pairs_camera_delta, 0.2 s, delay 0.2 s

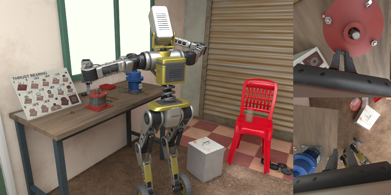R 186 -308 2036, 0 95 31, 95 9 -29, 24. L -419 -38 1669, 0 95 30, 35 29 -89, 12. Base. Camera 591, 0 -95 -31

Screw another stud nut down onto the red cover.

R: position x=+0 y=+0 z=+0 | L: position x=+1 y=+0 z=+0 rotation rx=+0.0 ry=+48.7 rz=+15.6 grip=-3 | base forward=+0 left=+0 turn_left=+0.0
